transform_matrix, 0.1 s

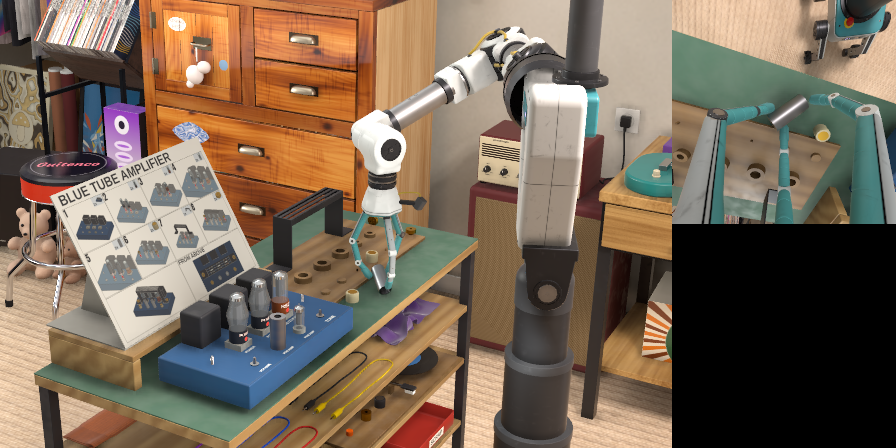R 318 -385 35, 0 0 -100, 59 81 0, 51, tips 0 -23 200, 43 25 199, -20 12 200. Base. Camera 149 1747 992, 12 -92 -37, -99 -13 1
matrix: -0.809 0.588 -0.003 0.318 0.588 0.809 -0.002 -0.385 0.002 -0.003 -1.000 0.035; gripper: 0.051; thumb: 0.000 -0.023 0.200; index: 0.043 0.025 0.199; middle: -0.020 0.012 0.200
base: 0.000 0.000 0.000

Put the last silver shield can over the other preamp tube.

matrix: -0.809 0.588 -0.005 0.314 0.588 0.809 -0.001 -0.374 0.003 -0.004 -1.000 0.046; middle: -0.019 0.011 0.200
